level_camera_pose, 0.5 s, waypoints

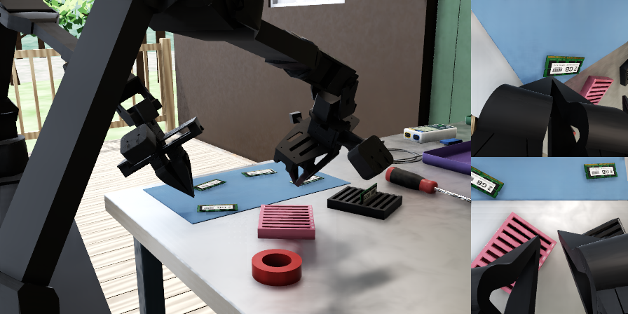R 104 248 766, -13 85 50, 72 -27 64, 22. L -84 277 797, 49 87 -3, 87 -49 -4, 0. Camera 313, -1 26 96, 100 2 0
R526562441487585550572473564022 L479569449549587497587451496000

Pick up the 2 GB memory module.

R514564440474578557596528506021
